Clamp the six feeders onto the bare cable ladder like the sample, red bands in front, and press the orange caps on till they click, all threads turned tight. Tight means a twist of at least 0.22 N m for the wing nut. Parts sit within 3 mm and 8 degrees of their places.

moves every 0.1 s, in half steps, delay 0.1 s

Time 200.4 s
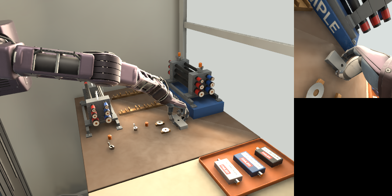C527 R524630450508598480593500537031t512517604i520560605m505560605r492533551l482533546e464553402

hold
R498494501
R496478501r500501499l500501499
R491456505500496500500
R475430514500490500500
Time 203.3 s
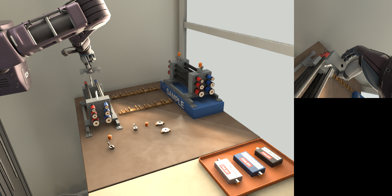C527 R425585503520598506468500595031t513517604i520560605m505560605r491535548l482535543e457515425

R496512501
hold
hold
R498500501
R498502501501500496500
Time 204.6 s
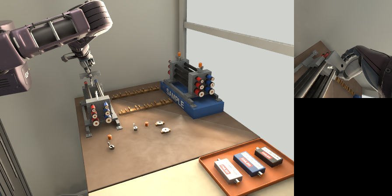C527 R424590504522597508467500594031t513517604i520560605m505560605r491535548l482535543e457520428

R498516501
R500532500
R500548500
R500552500e507560502
R498546499e506556500
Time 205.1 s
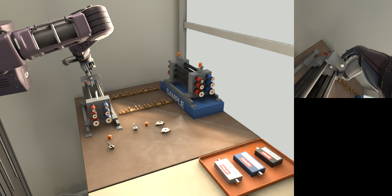C527 R424595504522597508467500594031t513517604i520560605m505560605r491535548l482535543e458525428

R498532499t501514497i500494499m500493498r500501499e502540501
R498514501t500505499i500498499m500498499r500501500e502518499
R498506501t500499500i500501500m500501500r500499500
Rt500497500i500503500m500503500r500499500
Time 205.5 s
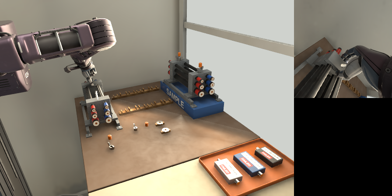C527 R424602503522597508467500594032t513516604i520561605m506561605r491536547l482535543e459533428

Rt500495500i500505500m500505500
Rt500495500i500506500m500506500r500500503l500500501
Rt500497500i500504500m500504500r500499503l500499504
Rt500499500r500501504
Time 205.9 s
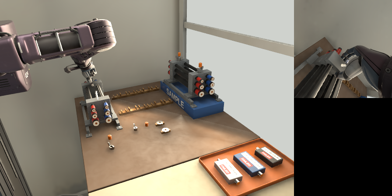C527 R424602503522597508467500594039t513513604i520565605m506565605r491535547l482535543e459533428

Rt500501500r500500505l500499502
Rl500500501
Rr500499503l500500501
hold
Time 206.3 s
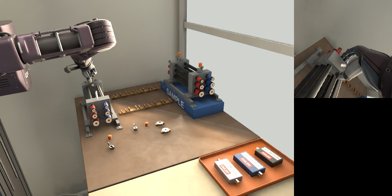C527 R424602503522597508467500594043t513511604i520567605m506568605r492534554l482534547e459533428

Rr500500501l500500501
Rl500500501
R498490501
R498472501l501499502
R501448498l501500501
R508424493498502501500
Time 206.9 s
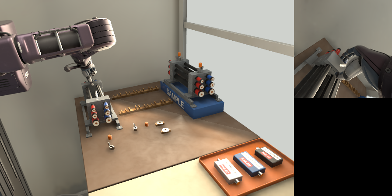C527 R424600504522597508467500594043t513512604i520567605m506568605r492534555l482533549e459532428

R527420480499504502500t500503500i500499500m500498500l500500501
R556436463499506504500t500509499i500496500m500495499r500500499l500500499
R580468446498510507500t500503500i500498500m500498500r500499500l500499500
R592498438498512509500t501509499i500494500m500495499r500500499l500500499e521484413
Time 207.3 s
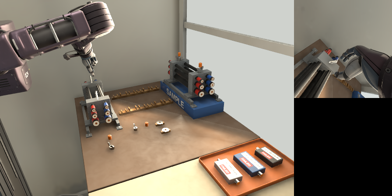C527 R427588501522597507468500595041t513513604i520567605m506567605r492534555l482533550e460520421

R594518435498512509500t500497500i500499500m500501500r500500501l500500501
R592526438498512507500m500501500
R590532438496512507500i500502500
R590536438496512507500
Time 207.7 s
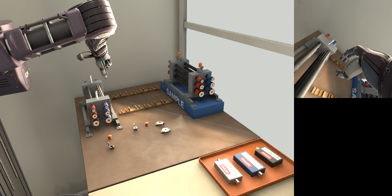C527 R447588488516599505476499597034t513517604i520563605m506564605r492534555l482533550e464519404

R591540440498512507500
R589544441498512507500
R587546441498512507500
R585550442498510507500
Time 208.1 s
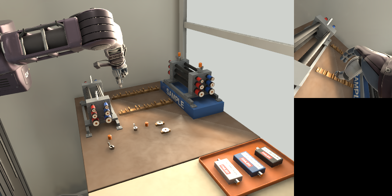C527 R465596476511599502484500599037t513514604i520564605m506565605r492534556l482533550e465524392

R584554445500510506500
R582558445500510506500
R582560445499512504500
R582562445497510505500e493560481
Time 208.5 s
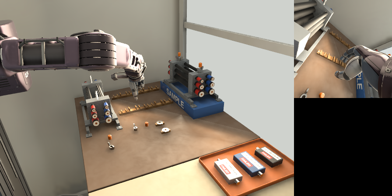C527 R482606464506600501492499600037t513514604i520564605m506565605r492534556l482533550e465537383

R578560446499510504500e493558492
R572556452499510504500e495556504
R559548458499508504500e493548506
R544536471499506502500
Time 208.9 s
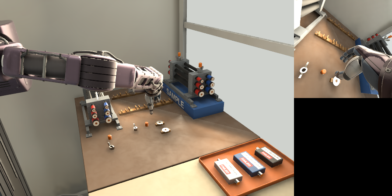C527 R497618454502600500499500600037t513514604i520564605m506565605r492534556l482533550e464548381

R526522482
R510508493500502500500
hold
R498498501
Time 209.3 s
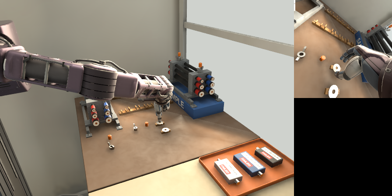C527 R503623449500600500502500600037t513514604i520564605m506565605r492534556l482533550e463554382

hold
R499502502
R499512502
R501522502499498498500
R501530502
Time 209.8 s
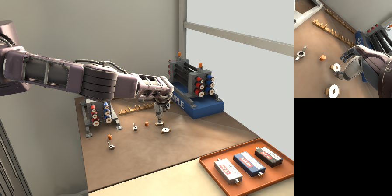C527 R504624449500600500502500600037t513514604i520564605m506565605r492534556l482533550e463554383

R499528502
R497518503
hold
R498500501
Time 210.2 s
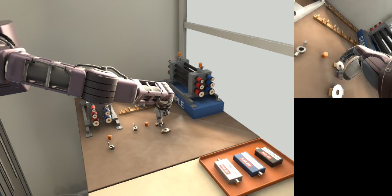C527 R504629449500600500501500600037t513514604i520564605m506565605r492534556l482533550e463558385

hold
hold
R498498501498502501500
Rt500505500i500495500m500495500
R498496501
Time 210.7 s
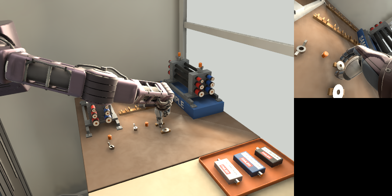C527 R504630449500600499502501600037t513515604i520564605m506565605r492534556l482533550e463558385

Rm500495500
Rt500503500m500499500r500500499
Rt500505499i500497499m500498499r500500497l501500498
Rt500501500i500499500m500499500r500500499l501500500
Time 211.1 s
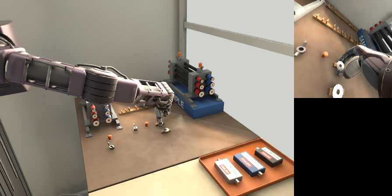C527 R504629449500600499502501600027t513520604i520559605m506560605r492534555l482533550e463558385

Rt500503500i500497500m500497500r500500499l500500499
Rt500503500r500501498l500500498
Ri500497499m500497499r500500497
Rt500505499i499496499m500497499
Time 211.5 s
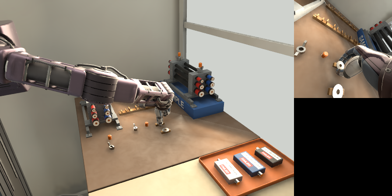C527 R504629449500600499502501600023t513522604i520558605m506557605r492534553l482533548e463558385

Rr500500498l500500498
hold
Rt501505499i500497500r500501498l500501498
hold
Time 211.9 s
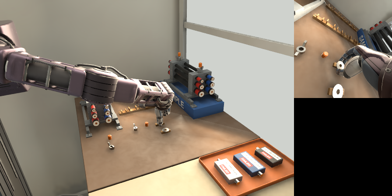C527 R504629449500600499502501600022t512522604i520557605m506557605r492534551l482533546e463558385

R496488501
R494470502
R486444508
R469422522500502500500e510438478
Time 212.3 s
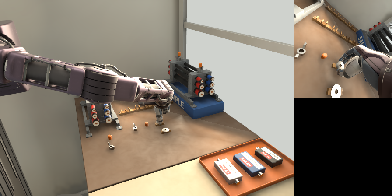C527 R504626449500600499502501600022t513522604i520557605m506556605r492535550l482534545e463556384

R448416536e508424479
R425426551500504500500e508420491
R410442562500506500500
R403452568498506501500
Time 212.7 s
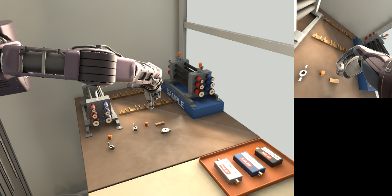C527 R495613455501600499503501600022t513522604i520557606m506556605r492535550l482534545e465543380

R401456568499506502500
R399458569501506502500e502432549
R399458567501506502500e500452550
R399458567500508500500
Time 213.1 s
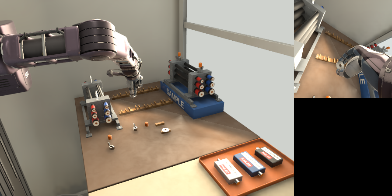C527 R477604468500600498507502600022t513522604i520557606m506556605r492535550l482534545e466529388

R401458568500508500500
R401458568500508500500
R401458568
R400458566499506502500
